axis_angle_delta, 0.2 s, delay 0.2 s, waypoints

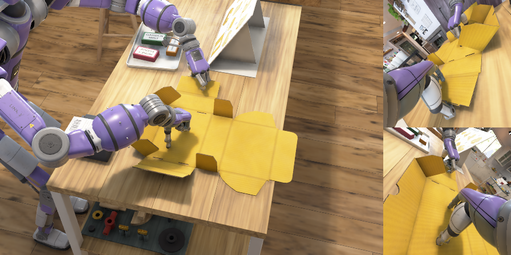R 591 -27 16, 6 -2 -100, 40 92 1, 56, tips 12 -3 125, 13 91 127, 6 45 63, -10 43 56. L 602 233 3, 18 -12 -98, -59 78 -21, 30, tips 16 -16 107, 16 -78 107, 7 -43 74, -10 -40 66. Base. Camera 862 -976 1088, -16 67 -72, 97 24 1

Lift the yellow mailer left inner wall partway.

right position: -0.2 -0.1 -1.1; rotation: -0.12 0.74 0.67 0.6; gripper: 4.1; thumb: 0.3 0.5 0.1; index: 0.2 -0.2 0.0; middle: 0.0 0.0 0.0; ring: 0.0 0.0 0.0
left position: 0.2 -1.7 2.0; rotation: -0.80 -0.11 -0.59 0.1; gripper: 3.0; thumb: 0.0 0.0 0.0; index: 0.0 0.0 0.0; middle: 0.0 0.0 0.0; ring: 0.0 0.0 0.0
base: 0.0 0.0 0.0
